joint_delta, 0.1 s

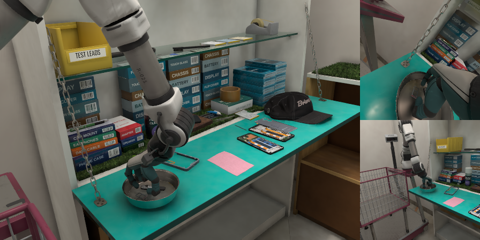R joints 121 45 8 114 33 49 -152, 172 -520 22, 0 1 -100, 99 17 0, 20, tips 16 23 106, 17 71 108, 6 45 65, -10 42 58. Camera -432 -179 489, 73 -58 -37, -63 -77 -5

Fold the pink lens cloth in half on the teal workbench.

R498470498503495523515499t501500500i500500500m500499507r500498506
